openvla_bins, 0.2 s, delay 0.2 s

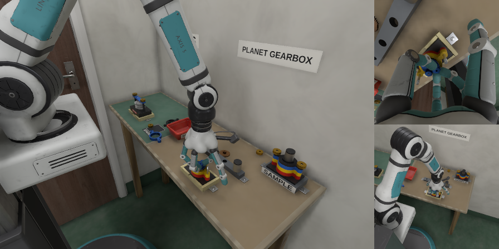R 44 138 664, 2 87 50, -89 24 -39, 11, tips 0 -13 132, 91 -29 145, 8 11 132, -8 11 132, -89 -29 145. Base. Camera 511, -2 -86 -50

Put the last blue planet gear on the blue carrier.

128 131 129 128 128 128 0 128 128 128 127 128 128 128 128 128 128 128 128 128 128 128 128 128 128
